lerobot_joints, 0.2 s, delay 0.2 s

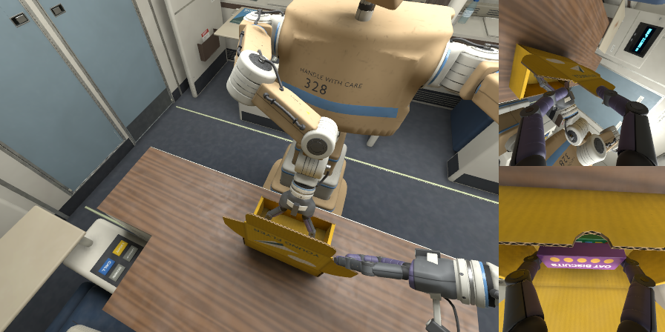R joints 103 -15 -115 75 -66 -17 91, 498 0 40, 55 0 -84, 0 100 0, 116, tips 0 -67 146, 0 65 147. L joints 104 26 -100 50 -48 58 -100, 553 123 229, 5 -84 -54, 46 -46 76, 45, tips 0 31 146, 0 -31 146. Torso joints 443. Base. Camera 708 7 683, -50 -26 -82, -41 91 -4
{"right_j1.pos": 102.5, "right_j2.pos": -14.5, "right_j3.pos": -114.9, "right_j4.pos": 75.4, "right_j5.pos": -66.3, "right_j6.pos": -16.8, "right_j7.pos": 91.1, "right_grip.pos": 92, "right_thumb_x.pos": 0.0, "right_thumb_y.pos": -67.3, "right_thumb_z.pos": 146.4, "right_index_x.pos": 0.0, "right_index_y.pos": 64.9, "right_index_z.pos": 147.0, "left_j1.pos": 104.1, "left_j2.pos": 26.1, "left_j3.pos": -100.3, "left_j4.pos": 50.1, "left_j5.pos": -48.4, "left_j6.pos": 58.0, "left_j7.pos": -99.6, "left_grip.pos": 36, "left_thumb_x.pos": 0.0, "left_thumb_y.pos": 31.0, "left_thumb_z.pos": 145.8, "left_index_x.pos": 0.0, "left_index_y.pos": -30.7, "left_index_z.pos": 146.4, "t1.pos": 442.5, "forward.pos": 0.0, "left.pos": 0.0, "turn_left.pos": 0.0}

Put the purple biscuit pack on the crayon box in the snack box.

{"right_j1.pos": 103.8, "right_j2.pos": -15.0, "right_j3.pos": -116.0, "right_j4.pos": 76.5, "right_j5.pos": -65.5, "right_j6.pos": -15.1, "right_j7.pos": 92.6, "right_grip.pos": 100, "right_thumb_x.pos": 0.0, "right_thumb_y.pos": -74.6, "right_thumb_z.pos": 146.3, "right_index_x.pos": 0.0, "right_index_y.pos": 74.2, "right_index_z.pos": 147.1, "left_j1.pos": 103.4, "left_j2.pos": 24.3, "left_j3.pos": -98.8, "left_j4.pos": 50.3, "left_j5.pos": -48.2, "left_j6.pos": 56.0, "left_j7.pos": -97.8, "left_grip.pos": 36, "left_thumb_x.pos": 0.0, "left_thumb_y.pos": 31.0, "left_thumb_z.pos": 145.8, "left_index_x.pos": 0.0, "left_index_y.pos": -30.3, "left_index_z.pos": 146.4, "t1.pos": 442.0, "forward.pos": 0.0, "left.pos": 0.0, "turn_left.pos": 0.0}
